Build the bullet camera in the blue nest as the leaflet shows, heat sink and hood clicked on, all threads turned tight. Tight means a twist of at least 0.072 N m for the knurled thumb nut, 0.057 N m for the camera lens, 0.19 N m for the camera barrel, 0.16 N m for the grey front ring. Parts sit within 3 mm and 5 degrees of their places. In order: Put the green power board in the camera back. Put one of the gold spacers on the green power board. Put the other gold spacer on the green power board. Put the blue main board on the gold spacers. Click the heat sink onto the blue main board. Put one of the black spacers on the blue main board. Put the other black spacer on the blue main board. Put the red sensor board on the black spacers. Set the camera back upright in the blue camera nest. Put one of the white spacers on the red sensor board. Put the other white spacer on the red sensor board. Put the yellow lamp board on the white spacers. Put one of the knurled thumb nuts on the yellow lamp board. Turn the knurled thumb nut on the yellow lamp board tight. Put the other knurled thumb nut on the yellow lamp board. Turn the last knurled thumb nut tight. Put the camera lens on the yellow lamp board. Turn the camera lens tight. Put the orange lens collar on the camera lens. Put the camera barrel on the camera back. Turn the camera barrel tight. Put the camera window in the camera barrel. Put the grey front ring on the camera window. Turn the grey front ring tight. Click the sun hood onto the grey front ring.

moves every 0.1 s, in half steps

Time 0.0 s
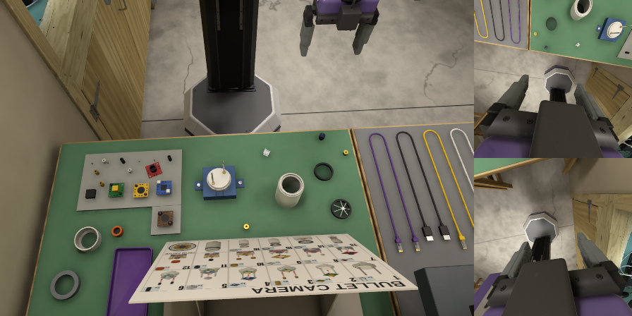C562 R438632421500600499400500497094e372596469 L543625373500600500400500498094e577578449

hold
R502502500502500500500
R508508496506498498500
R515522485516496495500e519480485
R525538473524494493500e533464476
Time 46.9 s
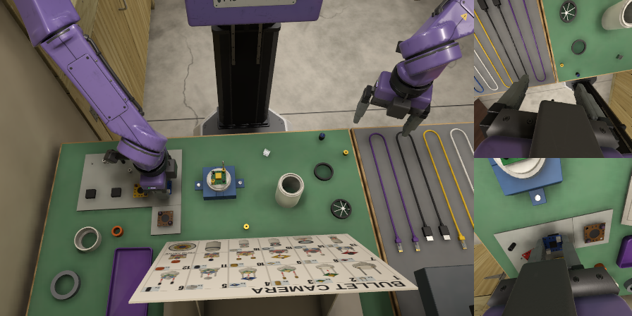C562 R452695330500600500502500400036e415583379 L576658350500600500406500534094e626578413

R502480500
R510458501
R524442503
R554424505500498500500e513462513
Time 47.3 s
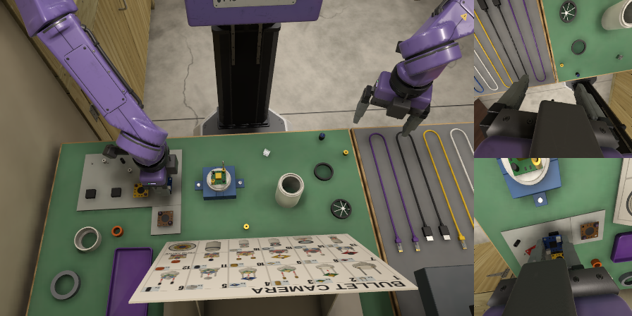C562 R454688330500600500502500400036e415580381 L576658350500600500406500534094e626578413

R585414510500496500500
R609408510
R621412512500496500500
R621432514502496500500
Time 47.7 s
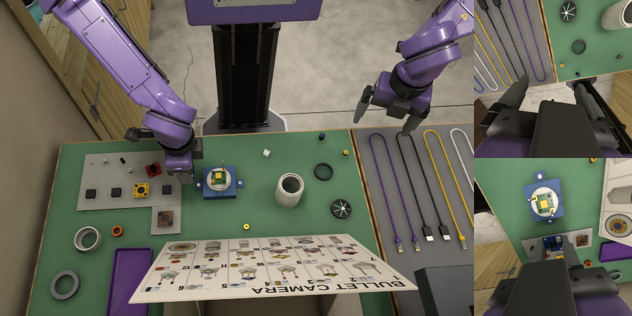C562 R471674332500600499504499400036e421573382 L576658350500600500406500534094e626577413

R613458512502494500500
R589484509
R560502507
R532508504
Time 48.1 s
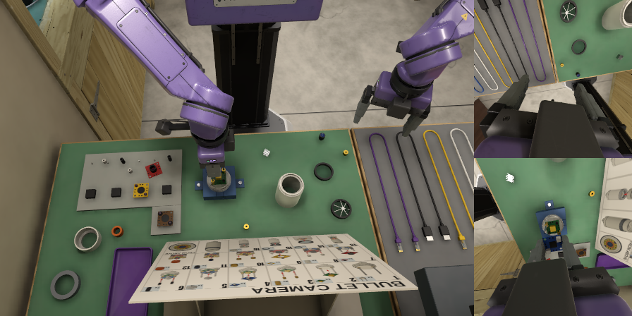C562 R485671333499600500506500400036e432570380 L576658350500600500406500534094e626577413

hold
hold
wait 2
R500504498
R500508496
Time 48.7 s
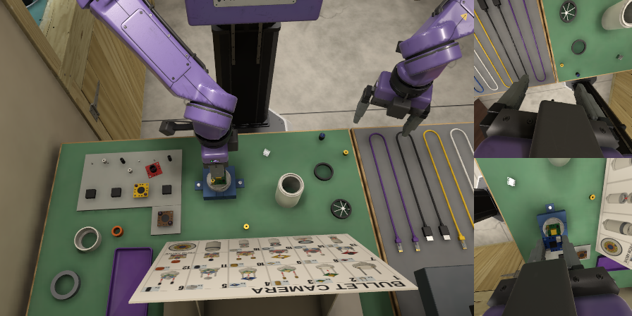C562 R486671334500600500506500400036e433570379 L576658350500600500406500534094e626577413

R500512496500502500500e498512494
R500510498
R500510500
R500508500
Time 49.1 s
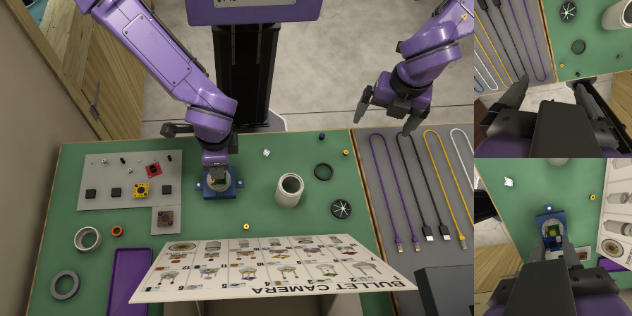C562 R486673333500600500505500400036e433572378 L576658350500600500406500534094e626578413

R500512500
R500514498
R500510498
R502506500
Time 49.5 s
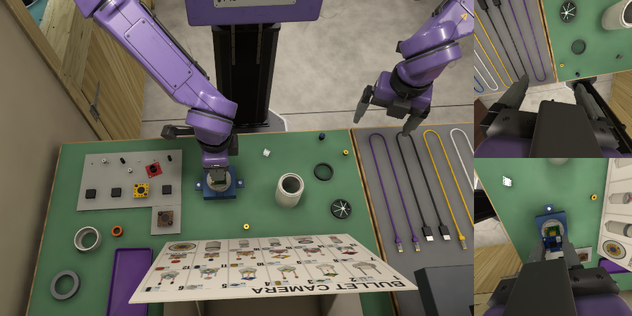C562 R486675333500600500505500400036e433573378 L576658350500600500406500534094e626578413

R500502502
hold
R498502502
R498502500
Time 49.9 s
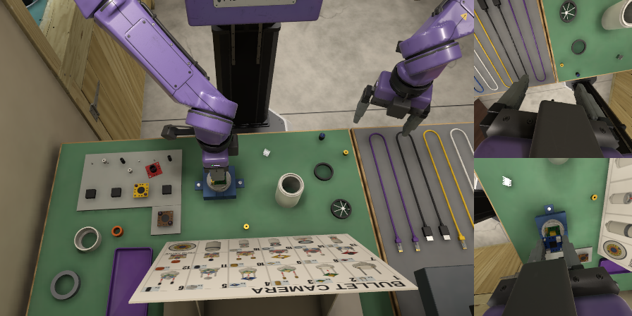C562 R486675333500600500505500400036e434573378 L576658350500600500406500534094e626578413

R498502498
R500502498
R500504500
R502508500
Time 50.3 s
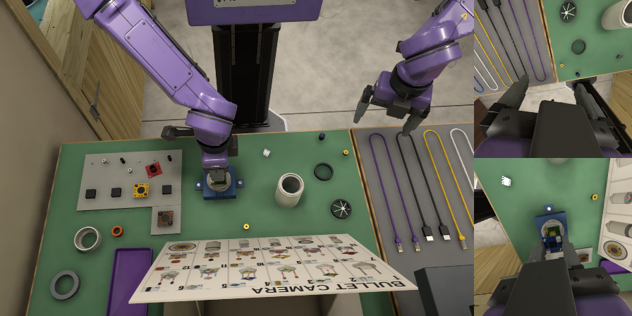C562 R486676333500600500505500400036e434573378 L576658350500600500406500534094e626578413

R500512500
R500514500
R500514500
R500514500
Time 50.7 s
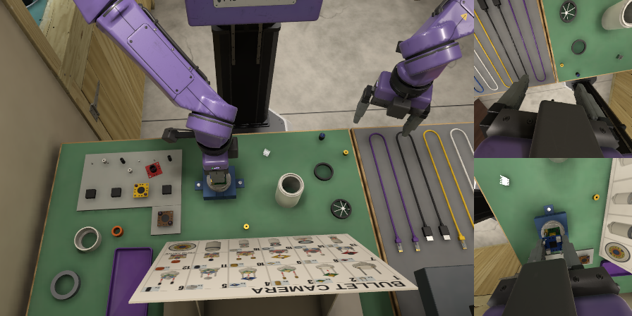C562 R486678333500600500505500400036e434574377 L576658350500600500406500534094e626578413

R500514500
R500514500
R500512500
R500512500
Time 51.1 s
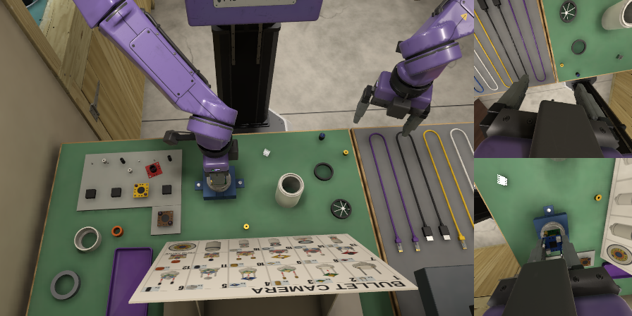C562 R486680333500600500505500400036e435575376 L576658350500600500406500534094e626578413

R500512500
R500514500
R500514500
R500514500
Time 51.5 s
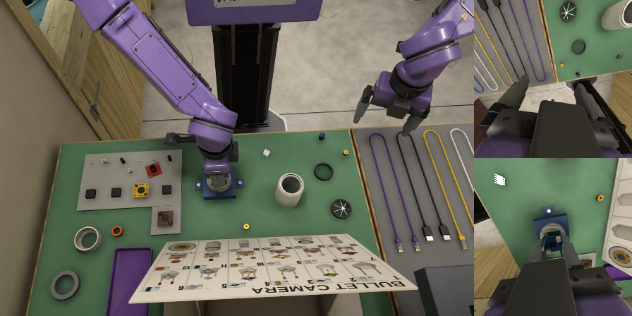C562 R486682333500600500505500400036e435576375 L576658350500600500406500534094e626578413

hold
hold
R500500500
hold
